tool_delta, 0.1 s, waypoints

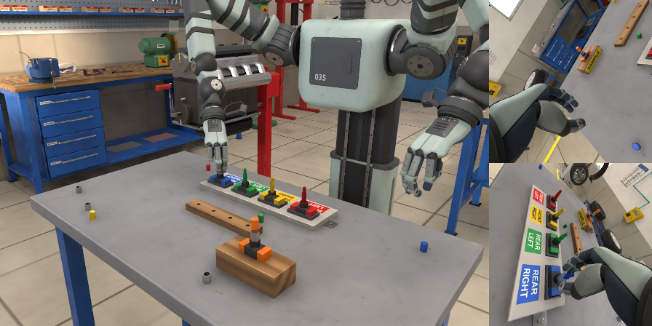R -62 349 951, 0 100 0, 12 0 -99, 18, tips 12 24 104, 20 55 105, 5 55 105, -8 33 55. L 288 258 603, 0 100 1, 84 -1 54, 22, tips 12 -22 105, 20 -56 105, 5 -56 105, -9 -34 55. Base. Camera 411, 0 34 94, 100 0 0

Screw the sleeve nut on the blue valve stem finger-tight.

R498499500500500398501t500500500i501499500m500500500r500500500 L500500500500500500499t500499499i500500500m500501500r500500500 B501500500
